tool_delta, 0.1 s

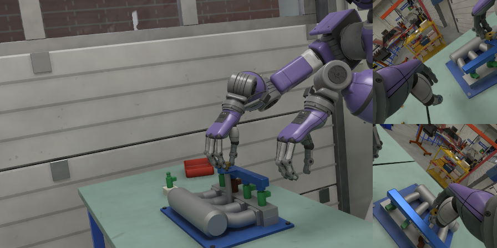R 74 286 1089, 0 100 1, -77 0 -64, 18, tips 16 32 124, 21 63 124, 4 65 125, -13 62 122. L 216 277 909, 0 100 0, 92 0 39, 36, tips 15 -22 124, 21 -72 126, 4 -72 125, -12 -73 122. Camera 437, -2 15 99, 99 12 0

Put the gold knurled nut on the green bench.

R500501491500501493484t500518494i499491497m500493497r500500500 L500500500500500500501t500500500i500500500m500500500r500500500
